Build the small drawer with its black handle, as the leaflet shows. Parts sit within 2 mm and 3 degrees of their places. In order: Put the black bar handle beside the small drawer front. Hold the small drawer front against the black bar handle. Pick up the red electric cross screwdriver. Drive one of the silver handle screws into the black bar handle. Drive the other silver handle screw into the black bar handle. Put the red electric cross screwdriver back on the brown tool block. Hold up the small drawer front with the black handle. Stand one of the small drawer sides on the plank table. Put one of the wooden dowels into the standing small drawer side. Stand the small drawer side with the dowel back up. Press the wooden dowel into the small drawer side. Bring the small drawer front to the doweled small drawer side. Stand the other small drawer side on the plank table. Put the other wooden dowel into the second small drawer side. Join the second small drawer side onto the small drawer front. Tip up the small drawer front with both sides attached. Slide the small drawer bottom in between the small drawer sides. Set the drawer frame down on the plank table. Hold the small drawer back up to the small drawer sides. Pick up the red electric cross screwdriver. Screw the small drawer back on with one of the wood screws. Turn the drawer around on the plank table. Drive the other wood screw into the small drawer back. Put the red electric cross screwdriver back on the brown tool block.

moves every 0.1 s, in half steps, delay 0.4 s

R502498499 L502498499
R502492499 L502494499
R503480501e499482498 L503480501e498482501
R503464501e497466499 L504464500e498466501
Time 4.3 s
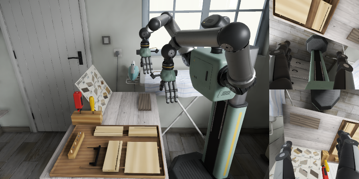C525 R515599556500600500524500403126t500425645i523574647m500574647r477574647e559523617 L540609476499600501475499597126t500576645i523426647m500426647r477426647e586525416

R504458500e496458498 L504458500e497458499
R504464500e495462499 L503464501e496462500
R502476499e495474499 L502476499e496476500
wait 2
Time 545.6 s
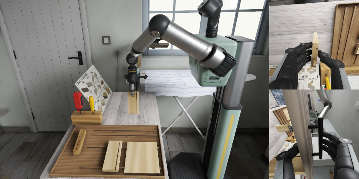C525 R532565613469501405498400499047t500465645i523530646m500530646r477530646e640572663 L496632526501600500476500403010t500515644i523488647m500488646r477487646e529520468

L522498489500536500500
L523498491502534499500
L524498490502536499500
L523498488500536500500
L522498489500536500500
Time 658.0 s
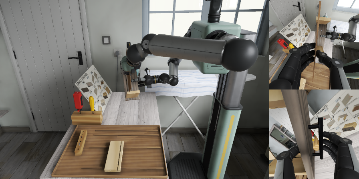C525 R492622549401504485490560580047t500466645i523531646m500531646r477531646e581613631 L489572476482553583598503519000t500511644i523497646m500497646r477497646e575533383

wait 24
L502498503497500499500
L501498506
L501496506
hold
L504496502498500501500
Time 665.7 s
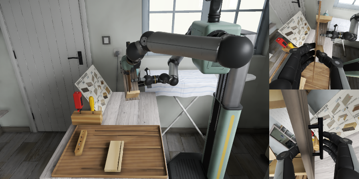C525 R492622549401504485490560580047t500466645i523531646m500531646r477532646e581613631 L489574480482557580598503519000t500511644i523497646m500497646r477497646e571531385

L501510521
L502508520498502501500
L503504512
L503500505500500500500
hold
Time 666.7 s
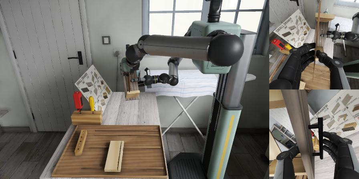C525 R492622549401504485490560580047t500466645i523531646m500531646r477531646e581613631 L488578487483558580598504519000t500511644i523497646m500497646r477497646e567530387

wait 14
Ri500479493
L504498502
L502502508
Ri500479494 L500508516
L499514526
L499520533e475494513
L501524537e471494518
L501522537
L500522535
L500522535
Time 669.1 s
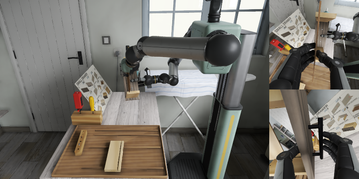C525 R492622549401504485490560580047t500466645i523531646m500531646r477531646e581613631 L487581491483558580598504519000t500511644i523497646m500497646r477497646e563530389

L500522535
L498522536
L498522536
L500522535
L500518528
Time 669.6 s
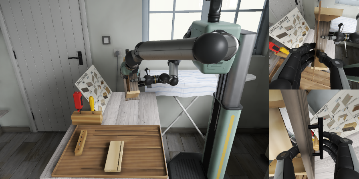C525 R492622549401504485490560580047t500466645i523531646m500531646r477531646e581613631 L486588501483558580598503519000t500511644i523497646m500497646r477497646e555530394

L501512521
L503506512
hold
hold
hold
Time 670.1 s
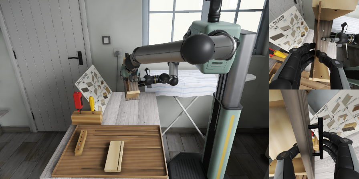C525 R492622550401504485490560580047t500466645i523531646m500531646r477531646e581613631 L485594510483558580598504519000t500511644i523497646m500497646r477497646e549532398

hold
hold
hold
Lt500471483i500520488r500518490
hold
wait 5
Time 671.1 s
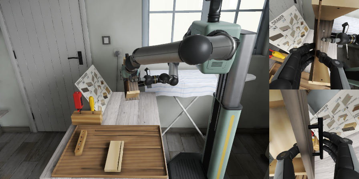C525 R492622549401504485490560580047t500466645i523531646m500531646r477531646e581613631 L485595510483558580598504519000t500511644i523497646m500497646r477497646e548532398

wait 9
L502500503
L500500504
hold
L501498502
L504500502
hold
L504498502
L504498502
L504500502
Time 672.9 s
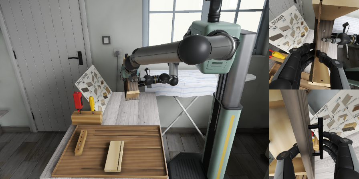C525 R492622550401504485490560580047t500466645i523531646m500531646r477531646e581613631 L485596511483558580598504519000t500511644i523497646m500497646r477497646e548532399

L504500502
hold
L504498502
hold
L502500503
L502500503
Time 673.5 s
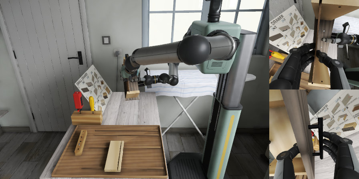C525 R492622549401504485490560580047t500466645i523531646m500531646r477531646e581613631 L485596512483558580598504519000t500511644i523497646m500497646r477497646e548533399

L502500503
hold
hold
hold
hold
hold
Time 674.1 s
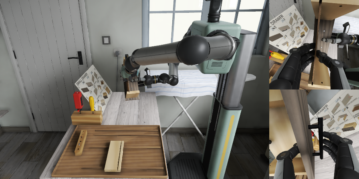C525 R492622550401504485490560580047t500466645i523531646m500531646r477531646e581613631 L485596512483558580598504519000t500511644i523497646m500497646r477497646e547533400

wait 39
L504498502
L502498503
hold
L502498503t500478488i500515492m500514493r500514493
Lt500492497i500505498m500505498r500505498
L503498501t500501500i500499500m500499500r500499500
hold
hold
Lt500500499i500500499m500499500r500499500
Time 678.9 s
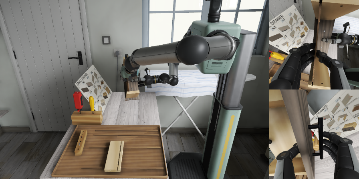C525 R492622550401504485490560580047t500466645i523531646m500531646r477532646e581613631 L485597513483558580598504519000t500512644i523497646m500497646r477497646e546533400

Lt500502500i500497500m500497500r500497500
Lt500507500i500490500m500490500r500490500
Lt500512500i500485500m500486500r500486500
Lt500510500m500487500r500487500
Lt500506500
Lt500501501i500496501
Lt500499501r500498501
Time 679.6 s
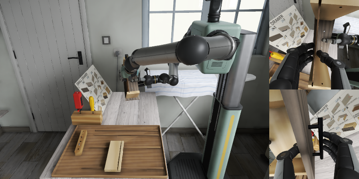C525 R492622549401504485490560580047t500466645i523531646m500531646r477532646e581613631 L485597513483558580598504519014t500519644i523487646m500487646r477487646e546533400

Lt500498500
hold
Lt500499500
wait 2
L504498500
L505492492
L507486484
L509480476
L509474469
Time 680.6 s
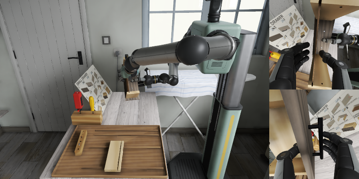C525 R492622550401504485490560580047t500466645i523531646m500531646r477532646e581613631 L485597513483558580598504519026t500523645i523479647m500479646r477479647e547533400

L510472466
L510472466
L510478473
L508482481
L504492491
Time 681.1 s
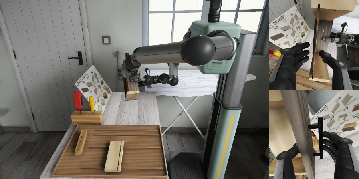C525 R492622549401504485490560580047t500466645i523531646m500531646r477532646e581613631 L486592506482558580598504519026t500523645i523479647m500479646r477479647e553532395

Ri500480495
hold
hold
hold
hold
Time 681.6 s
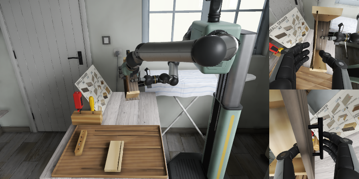C525 R492622549401504485490560580047t500466645i523531646m500531646r477532646e581613631 L487588501483558580598504519026t500523645i523479647m500479646r477479647e557532392

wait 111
L504494500
L506482487
L508470470t500502500i500498500m500498501r500499500
L508474451496502500500t500505500i500495500m500495501r500495500e528488485
L504490437490502499500t500508500i500492500m500491500r500492500e524486490
R501496502499496503500 L494520431483502499500t500510500i500490500m500489500r500489500
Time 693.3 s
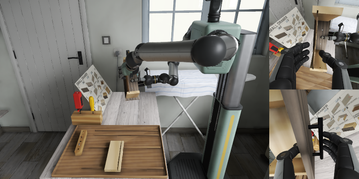C525 R492622549401504485490560580047t500466645i523531646m500531646r477532646e581613631 L487588500483558580598503519026t500523645i523479647m500479646r477479647e558532392

R498498501502488503500 L488548430477504500500t500512500i500489500m500489500r500489500
R497502502504482507500 L485562432474504499500t500512500i500488500m500489500r500488500
R497504502508476509500 L485564432473504498500t500513500i500488500m500488500r500488500e483504506
R498506501509474511500 L487562431473504498500t500513500i500488500m500488500r500488500e477504512
R498504501508474509500 L487564428474504499500t500513500i500488500m500488500r500488500e478496513
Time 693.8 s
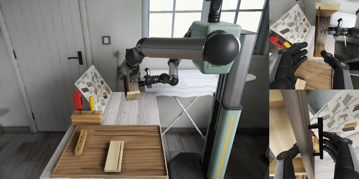C525 R492622549402503483488559580047t500466645i523531646m500531646r477532646e581611633 L487587484484565574598505517044t500531645i523470647m500469647r477470647e563530389

R498504501510474508500 L487562431474504499500t500513500i500488500m500488500r500489500e474498515
R497504502510472508500 L486562429474504499500t500512499i500489499m500489499r500490499e473510514
R497504502510472508500 L486564429473504498500r500493499e472508515
R495502503511474507500 L486564429473502498500m500496500
R496504500513474506500 L486564429473504498500t500502500e467512520
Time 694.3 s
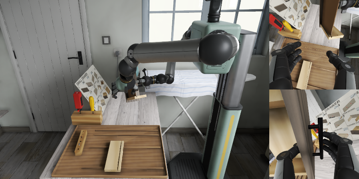C525 R491625549408498461465549580047t500466645i523531646m500531646r477532646e579600644 L482606464487581557599507512079t500549645i523452647m500452647r477452647e559530391

R496504500512474504500 L487562431473504498500
R497502499512474504500 L487562431473504498500
R496502500512476504500t500536486 L486564429473504498500e465522523
R496502500514476503500 L486564429474504499500e464528526
R496504500515474502500 L486564429473504498500e462528530
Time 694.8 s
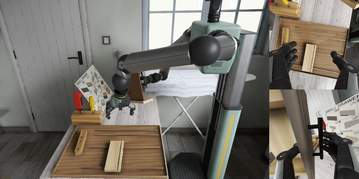C525 R489627548421499439442536574047t500466645i523531646m500531646r477532646e577590651 L477625444491593536600507506098t500558645i523443646m500443647r477444646e551534396

R495502499515474502500 L486562429475506497500e460534531
R495504499514476501500 L488562433475506497500
R495500499514478501500 L489550446478504499500
R497504499517478501500 L492534460486502499500
R497502499519478500500 L499514479493500500500
